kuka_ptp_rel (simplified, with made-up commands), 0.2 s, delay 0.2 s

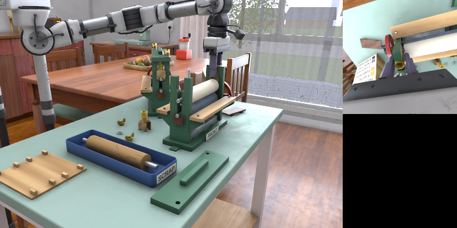R joints -44 101 87 66 -99 -97 -7, 860 107 1038, 0 0 -100, -29 -96 0, 27. Torso joints 658. Base. Camera 965 -887 1229, -24 91 -33, 97 26 1

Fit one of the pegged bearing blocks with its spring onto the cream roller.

PTP_REL {A1 -0.09, A2 0.02, A3 -0.04, A4 0.14, A5 -0.02, A6 -0.01, A7 -0.06}
GRIP(43.2)
